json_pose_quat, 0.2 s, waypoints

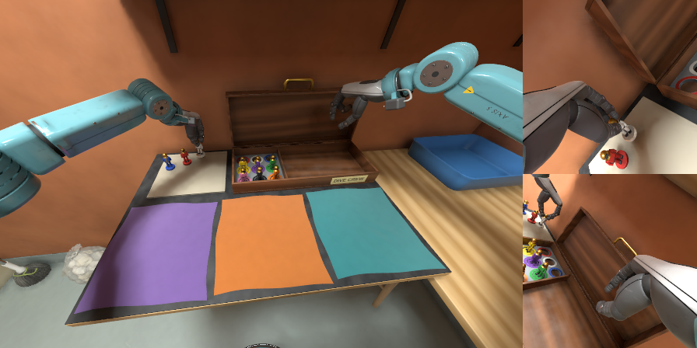R 644 -246 199, 26 15 -95, 83 48 30, 11, tips 15 28 124, 16 65 125, 7 44 74. L 720 191 95, 9 -1 -100, -98 17 -9, 7, tips 16 -36 124, 22 -58 125, 4 -58 125. Base. Head -3 43. Camera 185 -4 426, 73 -4 -68, -5 -100 0
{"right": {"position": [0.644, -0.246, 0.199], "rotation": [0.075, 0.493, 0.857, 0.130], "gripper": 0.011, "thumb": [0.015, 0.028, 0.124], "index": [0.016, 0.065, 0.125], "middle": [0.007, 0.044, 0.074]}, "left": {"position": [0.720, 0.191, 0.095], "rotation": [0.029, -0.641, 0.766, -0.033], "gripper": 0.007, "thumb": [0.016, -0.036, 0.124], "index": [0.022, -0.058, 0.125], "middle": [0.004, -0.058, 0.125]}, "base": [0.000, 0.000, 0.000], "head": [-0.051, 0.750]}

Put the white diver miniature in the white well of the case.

{"right": {"position": [0.644, -0.246, 0.200], "rotation": [0.078, 0.494, 0.856, 0.133], "gripper": 0.012, "index": [0.015, 0.064, 0.125], "middle": [0.007, 0.044, 0.073]}, "left": {"position": [0.698, 0.162, 0.145], "gripper": 0.000, "thumb": [0.016, -0.041, 0.122], "index": [0.021, -0.054, 0.123], "middle": [0.004, -0.055, 0.124]}, "head": [-0.051, 0.747]}
